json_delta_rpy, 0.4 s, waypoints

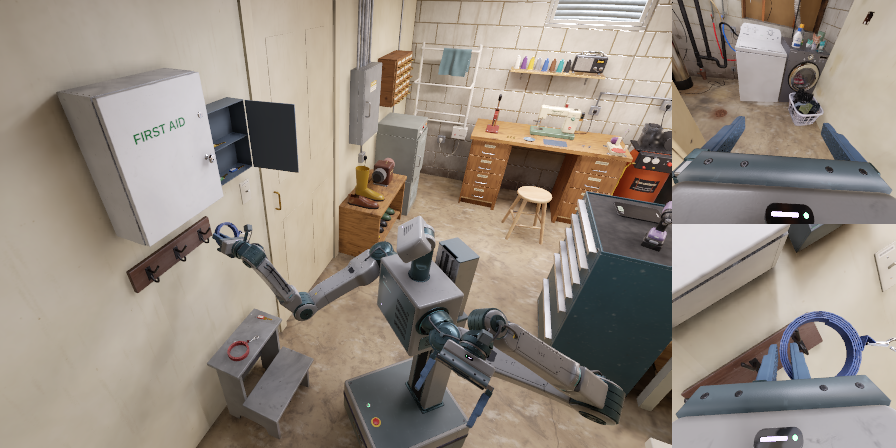R 731 -388 1234, 52 -85 -2, -78 -47 -42, 17. L 328 517 1308, 81 45 -38, 52 -84 11, 110. Camera 694 828 2051, -29 -78 -56, -94 35 0

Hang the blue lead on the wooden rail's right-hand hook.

{"right": {"position": {"x": 50.9, "y": -50.1, "z": -11.4}, "rotation": {"roll": -0.9, "pitch": -0.9, "yaw": -0.1}, "grip": 0.00}, "left": {"position": {"x": 0.1, "y": -0.3, "z": 0.1}, "rotation": {"roll": 0.1, "pitch": -0.1, "yaw": 0.0}}}
